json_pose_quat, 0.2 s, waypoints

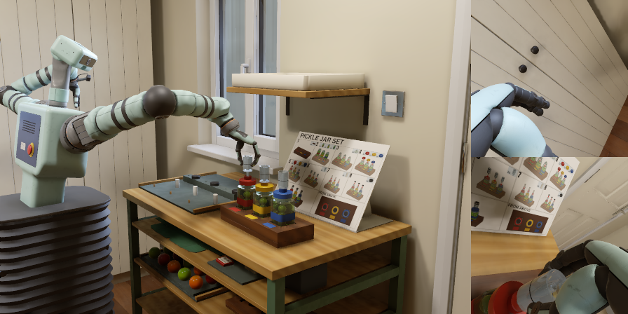R 501 -498 204, 0 -2 -100, 53 -85 2, 25, tips 12 21 104, 20 58 105, 5 58 105. L 305 467 346, 0 -1 -100, -41 -91 1, 81, tips 13 10 103, 18 -89 104, 3 -90 105. Base. Camera -505 -1668 525, 62 76 -19, 77 -63 -1
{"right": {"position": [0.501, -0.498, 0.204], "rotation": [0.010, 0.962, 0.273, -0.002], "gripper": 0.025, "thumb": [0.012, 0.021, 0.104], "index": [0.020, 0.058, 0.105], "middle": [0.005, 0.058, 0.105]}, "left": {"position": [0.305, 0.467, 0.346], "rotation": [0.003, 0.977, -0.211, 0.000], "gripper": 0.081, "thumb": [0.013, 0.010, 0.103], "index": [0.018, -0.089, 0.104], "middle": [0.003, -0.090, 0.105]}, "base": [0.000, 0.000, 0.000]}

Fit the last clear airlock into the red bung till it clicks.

{"right": {"position": [0.500, -0.498, 0.190], "rotation": [0.009, 0.962, 0.273, -0.003], "gripper": 0.009, "thumb": [0.014, 0.039, 0.099], "index": [0.019, 0.049, 0.103], "middle": [0.005, 0.049, 0.103]}, "left": {"rotation": [0.001, 0.977, -0.215, -0.001]}}
